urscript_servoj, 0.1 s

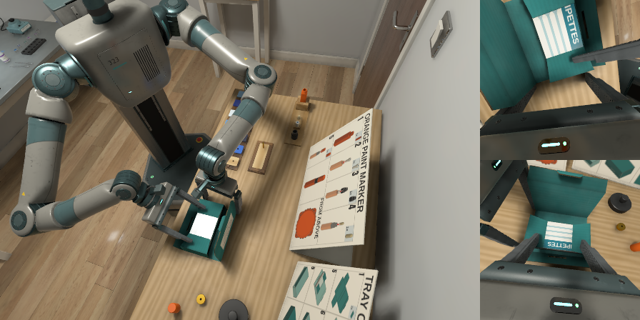R joints 43 50 -51 125 -135 73 33, 615 -199 51, 55 30 -78, 48 -88 1, 108. L joints 77 7 -86 83 -104 85 6, 613 -82 14, 3 -9 -100, -94 -35 1, 128. Torso joints 641. Base. Camera 975 -212 867, -44 30 -84, 69 72 -10
servoj([0.7591, 0.8673, -0.8914, 2.1800, -2.3550, 1.2746, 0.5786]) # right
rq_move(41) # right
servoj([1.3356, 0.1269, -1.5049, 1.4550, -1.8139, 1.4790, 0.1086]) # left
rq_move(0) # left
set_torso([0.641])
set_base([0.000, 0.000, 0.0000])

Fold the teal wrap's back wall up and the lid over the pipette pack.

servoj([0.7531, 0.8614, -0.8978, 2.1636, -2.3541, 1.2729, 0.5791]) # right
rq_move(40) # right
servoj([1.3318, 0.1586, -1.4812, 1.5195, -1.8122, 1.4528, 0.1265]) # left
set_base([0.000, 0.000, -0.0004])
